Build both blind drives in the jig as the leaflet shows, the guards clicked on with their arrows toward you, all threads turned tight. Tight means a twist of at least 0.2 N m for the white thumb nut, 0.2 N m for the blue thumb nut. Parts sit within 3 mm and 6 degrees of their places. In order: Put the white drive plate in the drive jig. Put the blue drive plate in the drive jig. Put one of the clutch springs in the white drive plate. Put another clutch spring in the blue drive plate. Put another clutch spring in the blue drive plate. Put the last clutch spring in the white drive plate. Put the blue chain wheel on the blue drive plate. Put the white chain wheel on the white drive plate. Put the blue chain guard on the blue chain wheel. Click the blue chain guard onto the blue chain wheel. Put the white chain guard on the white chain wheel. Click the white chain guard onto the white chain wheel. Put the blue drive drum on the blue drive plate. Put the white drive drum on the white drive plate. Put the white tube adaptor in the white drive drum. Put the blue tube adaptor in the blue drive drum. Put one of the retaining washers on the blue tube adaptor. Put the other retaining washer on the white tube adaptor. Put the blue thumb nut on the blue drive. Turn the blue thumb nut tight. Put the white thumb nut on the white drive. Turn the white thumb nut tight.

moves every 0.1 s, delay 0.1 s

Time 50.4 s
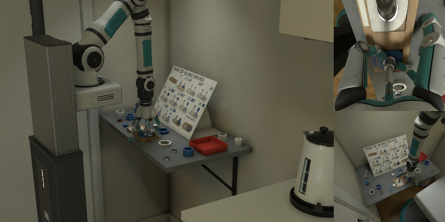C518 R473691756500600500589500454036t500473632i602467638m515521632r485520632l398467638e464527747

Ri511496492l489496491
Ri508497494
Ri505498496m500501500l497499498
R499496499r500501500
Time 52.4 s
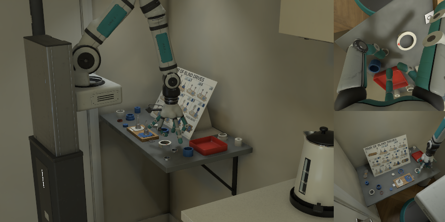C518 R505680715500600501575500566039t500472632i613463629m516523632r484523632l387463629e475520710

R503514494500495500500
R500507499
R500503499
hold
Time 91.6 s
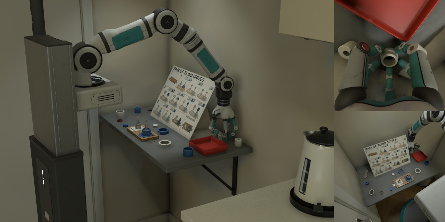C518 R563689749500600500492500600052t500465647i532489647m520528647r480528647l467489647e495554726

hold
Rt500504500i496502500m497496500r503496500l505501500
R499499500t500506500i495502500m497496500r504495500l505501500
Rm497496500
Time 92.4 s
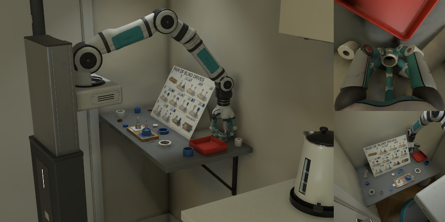C518 R563689749500600500492500600037t500474648i526492647m516522648r484522648l474492647e495553727

Rt500505497i493502496m495493496r505492495l507502496
Rt500509495i487504493m491489493r508487492l513504493
Rt500512494i484505492m489487492r510485491l516505492
R498495498i485505493r510486492l515505493
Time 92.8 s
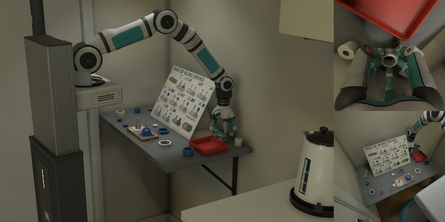C518 R563689749500600500492500600035t500474647i525492646m515521646r485521647l475492646e495553727

R496490495m491488493
R493483490
R489477484500499500500
R486473480
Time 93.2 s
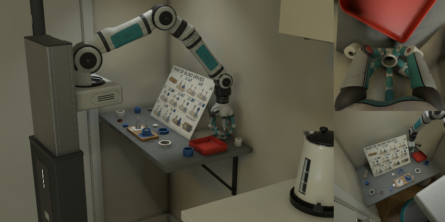C518 R560683745500600500492500600035t500474646i524492646m515521646r485521647l475492646e492546724

R483473480500499501500
R476476482500500501500
R465478486499503500500
R453481491499505500500
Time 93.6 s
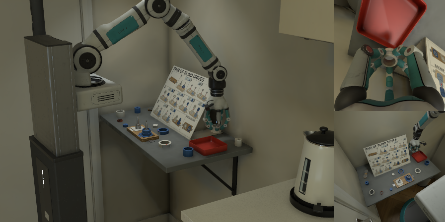C518 R550673738500600500493500600035t500474646i524492646m515521646r485521647l475492646e485533720

R444483498500506500500
R440487506500506501500
R441491516500506501500
R443494523500505501500
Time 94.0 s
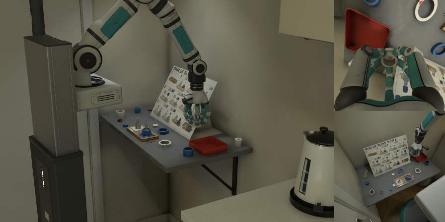C518 R522667742500600500503500600035t500474646i524492646m515521646r485521647l475492646e472520721

R443495527
R444495528
R445495530500499500500
R446496531500498500500
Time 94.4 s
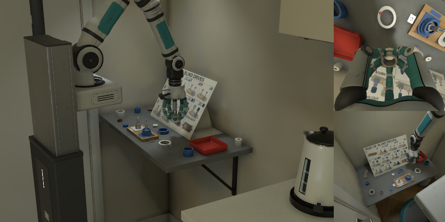C518 R502666753501600499504501600035t500474646i524492646m515521646r485521647l475492646e459514727

R446496531501497501500
R446496531501496501500
R446496531501496501500
R449496530500496501500
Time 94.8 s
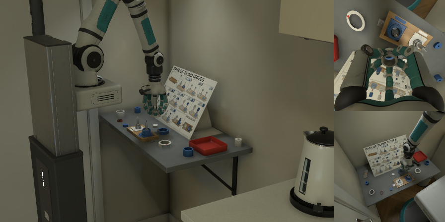C518 R476664768501600500498500600035t500474646i524492646m515521646r485521647l475492646e447510733

R453496528500496501500i486505494r509485492
R463497522501496501500
R478500513
R490501506501499501500
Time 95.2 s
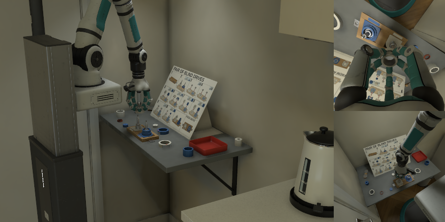C518 R463663776500600500494500600035t500474646i524492646m515521646r485521647l475492646e439509738

R496501503
R498500501
hold
hold
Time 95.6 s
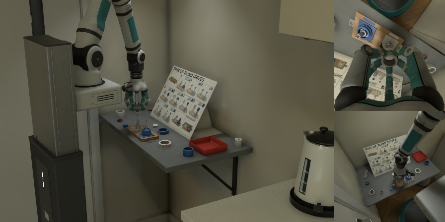C518 R462664777500600500493500600035t500474646i524492646m515521646r485521647l475492646e439510738

hold
hold
hold
hold
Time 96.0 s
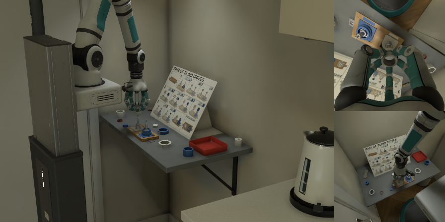C518 R462664777500600500493500600035t500474646i524492646m515521646r485521647l475492646e439510738

hold
hold
hold
hold
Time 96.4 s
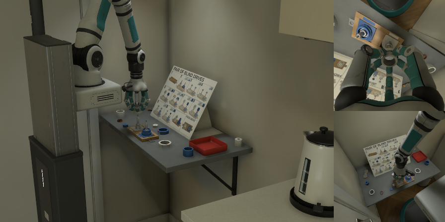C518 R462664777500600500493500600035t500474646i524492646m515521646r485521647l475492646e439510738

R500499498
hold
hold
R500499499
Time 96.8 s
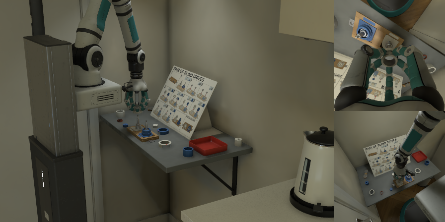C518 R462664777500600500493500600035t500474646i524492646m515521646r485521647l475492646e439510738

R500501499
R500509499
R501518498
R501528498
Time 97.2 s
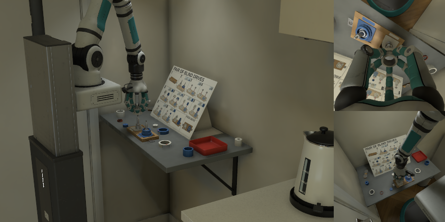C518 R462670777500600500493500600035t500474646i524492646m515521646r485521647l475492646e441512742

R500532499
R499527499
R500518499
R500512498
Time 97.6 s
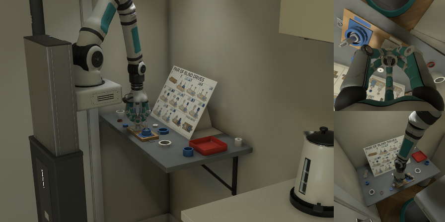C518 R462680777500600500494500600035t500474646i524492646m515521646r485521647l475492646e446520751

R500510498
R500510498
R500510499
R499506499
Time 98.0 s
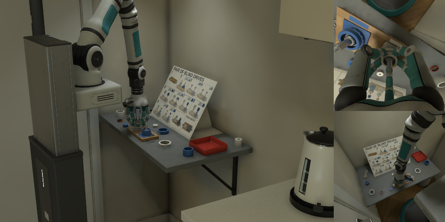C518 R462685777500600500494500600035t500474646i524492646m515521646r485521647l475492646e449523754

hold
hold
hold
Rt500506498i493502497m495494497r505492496l507502497
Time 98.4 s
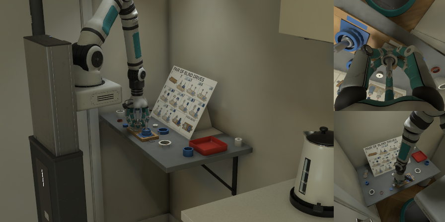C518 R462685777500600500494500600035t500474646i524492646m515521646r485521647l475492646e449524754

Rt500499500i499500500m500499500r500499500l501500500
Ri501500500m500501500r500501500l499500500
Rm500501500r500501500
Rt500500499i501500500m500501500r500501500l499500500
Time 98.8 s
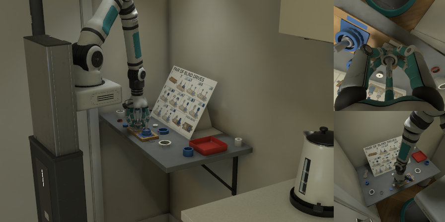C518 R462685777500600500493500600039t500472647i526492647m516522647r484522647l474491647e449524754

R500500499t500499500m501501500r499501500
Rt500495499i505498499m503504499r497504499l495498499
Rt500491500i508497500m505507500r494508499l492497500
Rt500489500i510496500m507509500r493509499l489497500
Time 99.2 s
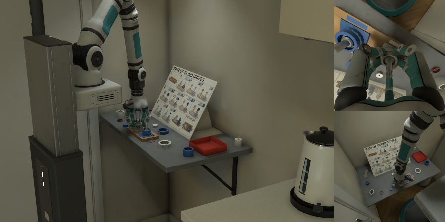C518 R462685777500600500494500600047t500468646i529491646m518525646r482525647l470490646e449524754

Rt500489500i511496500m507510500r493510500l489497500
Rt500492500i509497500m506508500r495507500l491498500
Rm504505500
Rl497499500
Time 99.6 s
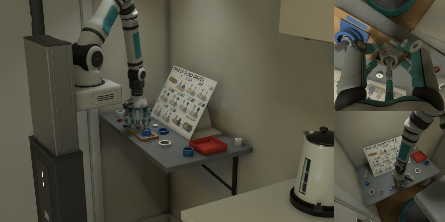C518 R462685777500600500494500600071t500457646i541487646m525535647r475535646l459487646e449524754

hold
R500496498
R500491498
R500479499
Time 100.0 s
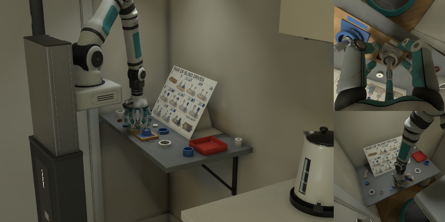C518 R462683777500600500494500600071t500456646i541486646m526536647r474535646l458487646e448523753

R500462499
R510456497500505500500
R529463494500514500500
R546482492500523500500
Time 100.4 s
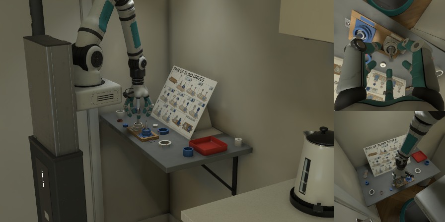C518 R467668776500600500503500600071t500456646i541486646m526536647r474535646l458487646e444512741

R555503491500528500500
R552521491499526500500
R543531493499521500500
R528531495500514499500
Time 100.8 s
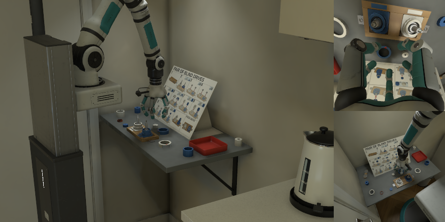C518 R490676773499600500541501591072t500456646i541486646m526536647r474535646l458487646e458520742

R513523496500507499500
R503513498
R500506499
R499502499
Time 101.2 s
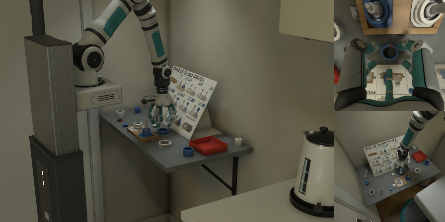C518 R492682772500600499544501590072t500456646i541486646m526536647r474535646l458487646e463525745

hold
hold
hold
hold
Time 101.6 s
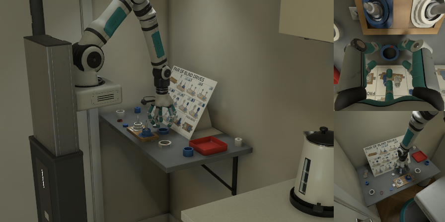C518 R492682772500600499544500590072t500456646i541486646m526536647r474535646l458487646e463525745

hold
hold
hold
R500505499
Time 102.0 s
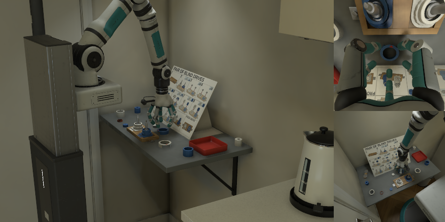C518 R492682772500600499544500590072t500456646i541486646m526536647r474535646l458487646e463525745

R500511499
R500516498
R500517499
R499514499
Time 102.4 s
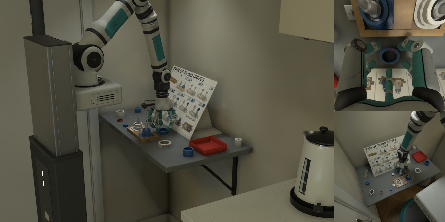C518 R492688772500600499544501590072t500456646i541486646m526536647r474535646l458487646e466530748

R499509499
hold
hold
R500499499
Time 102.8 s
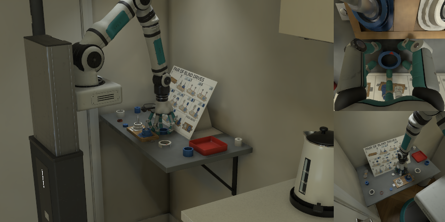C518 R492691772500600499544500590072t500456646i541486646m526536647r474535646l458487646e467532749

hold
Rt500501500i499501500m499498500r501499500l501500500
Rt500504500i496502500m497496500r503496500l504501500
Rm497496500
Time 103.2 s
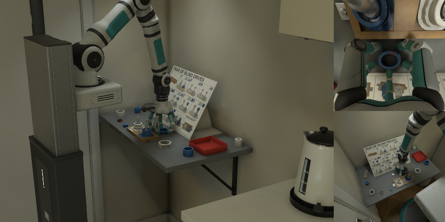C518 R492691772500600499544501590069t500457646i541487646m525534647r475534646l459487646e467532749

Rt500504500i495501500m497496500r503496500l504501500
Rt500504500i495501500m497496500r503496500l504501500
Rt500504500i495501500m497496500r503496500l504501500
Rt500504500i496501500m497496500r503496500l504502500
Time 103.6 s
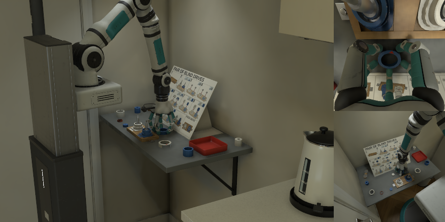C518 R492691772500600499544501590056t500463646i534489647m521529647r479529646l464488646e467532749

Rt500504500i496502500m497496500r503496500l504502500
Rt500499500i500501500m499498500r499500500l504502500
Rt500501500i499501500r501499500l501500500
Rt500504499i494502498m496495498r504495498l505501499
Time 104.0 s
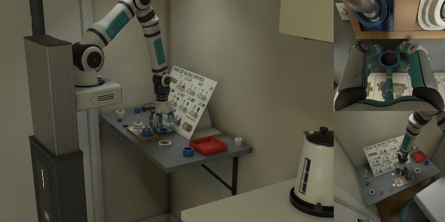C518 R492691772500600499544500590055t500463647i534489647m521528647r479529647l466489647e467532749

Rt500508497i489503496m493491495r507491496l510503496
R500498498t500509497i487504495m491488494r508489495l513504495
R500493498t500509497m492489495
R499483498501500500500l511504496
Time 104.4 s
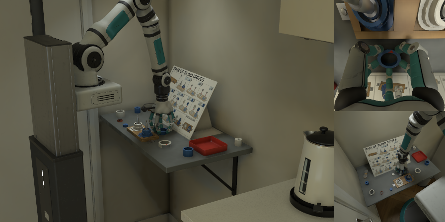C518 R492690772500600499544501590052t500465646i533490646m520527646r480527646l467489646e467531748

R498467498
R494454494500499500500
R482453483500494500500
R470459473500490500500
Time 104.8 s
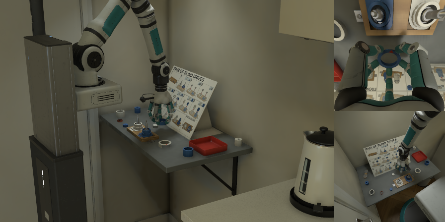C518 R487671768500600500539500592052t500465646i533490646m520527646r480527646l467489646e457518739

R464470467500488500500
R466481468500488500500
R476492477500492501500
R486500487499496501500
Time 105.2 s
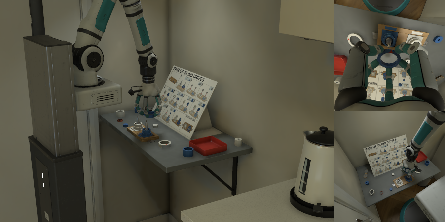C518 R475664757500600501526499597052t500465646i533490646m520527646r480527646l467489646e446508729

R494503494499498501500
R498502497
R499500498
R499499498
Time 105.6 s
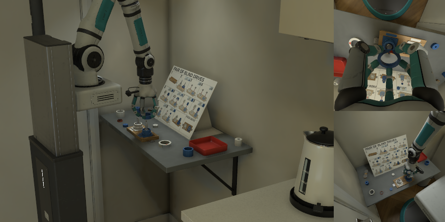C518 R473665756500600500524500597052t500465646i533490646m520527646r480527646l467489646e446508729

hold
hold
Rm494489496r507490496l511505496
hold
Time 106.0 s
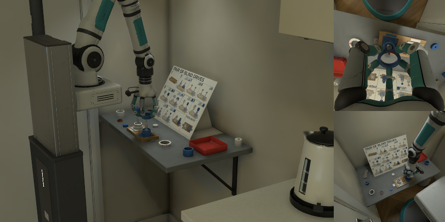C518 R473665756500600500524500597052t500465646i533490646m520527646r480527646l467489646e446508729

hold
R500508499500498500500
R501519499500497500500
R501528499
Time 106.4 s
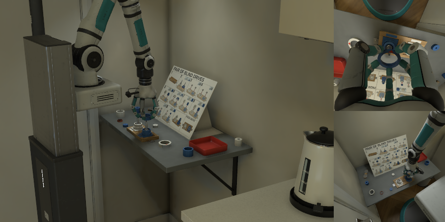C518 R473669756499600500522501598052t500465646i533489646m520527646r480527646l467490646e449510732

R501531500501499499500
R500528499
R499522498
R499515498
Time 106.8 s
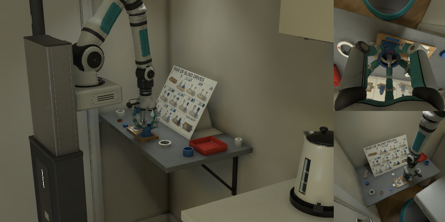C518 R473681756500600500521500598052t500465646i533489646m520527646r480527646l467490646e458519741

R500510499
R500508499
R499509499t500509497m492490496l511503496
hold
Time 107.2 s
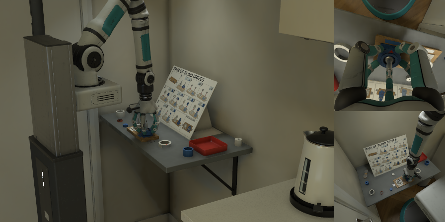C518 R473686756500600500521500598052t500465646i533489646m520527646r480527646l467490646e461523743

R500501499
hold
hold
Rt500504498i494502498m496495498r503495498l506502498
